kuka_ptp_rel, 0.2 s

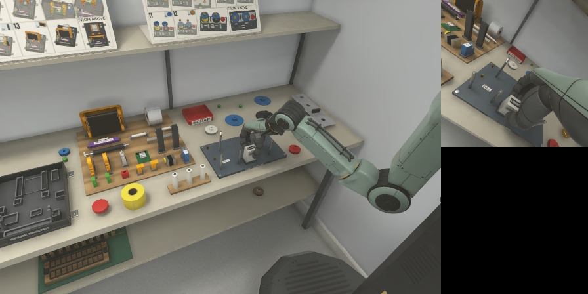R joints -45 -4 120 -18 -84 29, 431 283 71, 0 2 -100, 97 22 0, 36, tips 19 28 149, 31 83 150, 8 84 150, -13 48 79. Torso joints 627. Base. Camera -263 606 747, 72 -21 -67, -23 -97 6

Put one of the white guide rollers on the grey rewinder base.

PTP_REL {A1 -0.17, A2 0.37, A3 0.70, A4 -0.06, A5 -1.07, A6 -0.19}
GRIP(36.1)
SET_ring({ring_x 0.0, ring_y -0.2, ring_z 1.1})
